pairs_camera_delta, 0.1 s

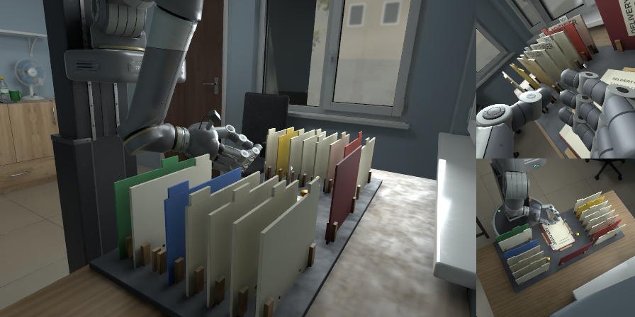R 24 -23 816, 86 11 50, 22 80 -56, 10, tips 0 -18 176, 30 16 178, 0 16 178, -30 16 178. Base. Camera 342, 4 -96 -27

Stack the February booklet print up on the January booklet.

position x=+35 y=-15 z=+7 rotation rx=-9.5 ry=-7.6 rz=-3.8 grip=+1 thumb thumb_x=+0 thumb_y=+0 thumb_z=+0 index index_x=+0 index_y=+0 index_z=+0 middle middle_x=+0 middle_y=+0 middle_z=+0 ring ring_x=+0 ring_y=+0 ring_z=+0
